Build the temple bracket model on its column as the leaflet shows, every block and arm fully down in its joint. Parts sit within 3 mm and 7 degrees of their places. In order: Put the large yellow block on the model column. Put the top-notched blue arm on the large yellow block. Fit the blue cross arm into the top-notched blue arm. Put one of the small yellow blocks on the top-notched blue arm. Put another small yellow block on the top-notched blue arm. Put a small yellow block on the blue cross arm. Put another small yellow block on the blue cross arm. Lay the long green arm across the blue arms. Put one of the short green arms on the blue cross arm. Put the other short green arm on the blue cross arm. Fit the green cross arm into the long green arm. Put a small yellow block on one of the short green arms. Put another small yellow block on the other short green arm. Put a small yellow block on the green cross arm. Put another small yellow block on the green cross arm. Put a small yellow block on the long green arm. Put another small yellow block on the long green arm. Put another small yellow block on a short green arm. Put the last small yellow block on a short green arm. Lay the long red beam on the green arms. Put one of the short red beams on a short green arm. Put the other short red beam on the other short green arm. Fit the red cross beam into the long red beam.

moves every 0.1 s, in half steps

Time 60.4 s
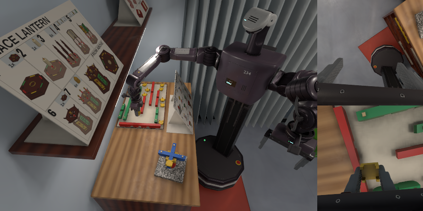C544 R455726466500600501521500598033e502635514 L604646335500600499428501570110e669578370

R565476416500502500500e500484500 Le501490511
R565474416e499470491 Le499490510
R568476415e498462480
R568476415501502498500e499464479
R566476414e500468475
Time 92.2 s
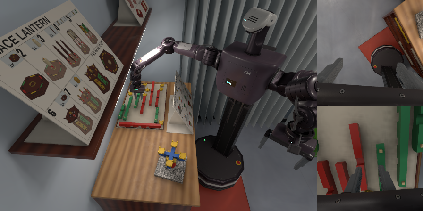C544 R450730514501600500400501509031e512632537 L604646336500600499428501570110e669578370

R472522579500496500500
R478520567e503516503 Le503490511
R485518548
R491518533502500501500
R493516515
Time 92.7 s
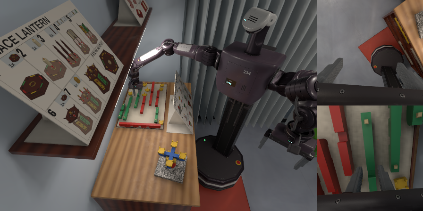C544 R445735529501600500400501508030e512634537 L604646336500600499428501570110e669578369

R498514508
R501512503
R503510497
hold
hold
hold
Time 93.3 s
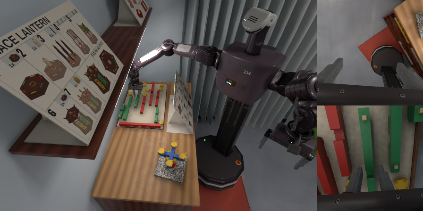C544 R444737531500600500400500507030e511635536 L604646336500600499428501570110e669578369

R503512497
R505524497
R503530497
R503532497499500502470
R501524496
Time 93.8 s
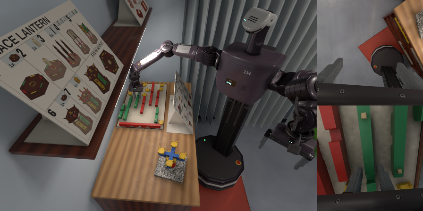C544 R445743531500600500400500508030e510637534 L604646336500600499428501570110e669578369

R503514499500500500500
R503506497
R503506497
hold
hold
hold
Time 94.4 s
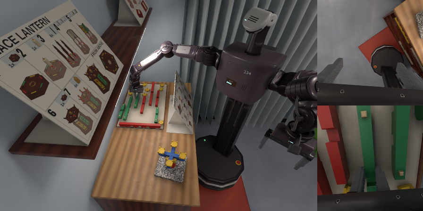C544 R445745531500600500400500508020e510637533 L604646336500600499428501570110e668578369

hold
R503488497
R503468497
R502438494
R507422485500502500500
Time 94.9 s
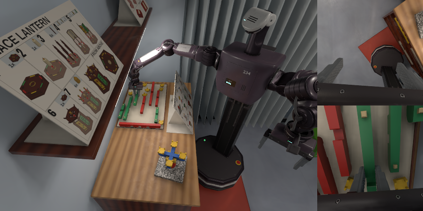C544 R444737531499600500400499507020e512635537 L603646336500600499428501570110e668578370

R519436449
R528458413501502498500
R532472395501504498500
R531478392501504498500
R530478394500504500500
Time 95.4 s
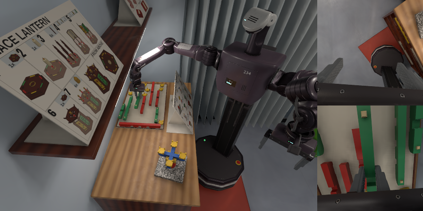C544 R452724506500600500401500511020e513633539 L604646335500600499428501570110e668578369

R532476397
R533474399500502500500
R533476397501504498500
R534478395501504498500
R536478396500502500500e487484468
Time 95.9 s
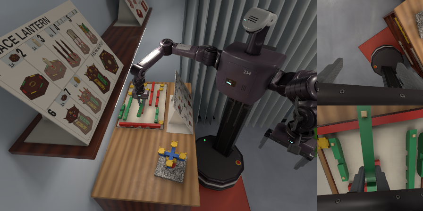C544 R461717478500600500401500514020e508631529 L604646336500600499428501570110e669578369

R536476396500502500500e487480468
R537476399500504500500e487480462
R537478400500504500500e490472461
R537476399e491468455
R539476399500504500500e495466452
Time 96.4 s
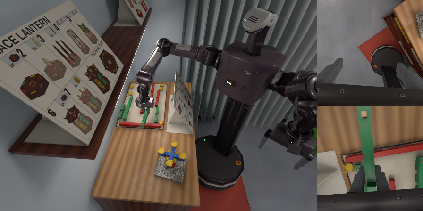C544 R472710451499600500401499517020e503623512 L604646336500600499428501570110e669578370

R539476399e498468449
R540478402500504500500e500476449
R542478402e503476446
R543482400500502500500e508472444
R543484400500504500500e510480442
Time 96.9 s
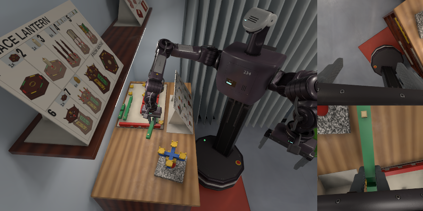C544 R484704423499600500402499521020e503615489 L604646336500600499428501570110e669578370

R545488401e512490445
R547490402500502500500e519482443
R547492400500504500500e526478441
R547492400500504500500e528488440
R547496400500502500500e530498440
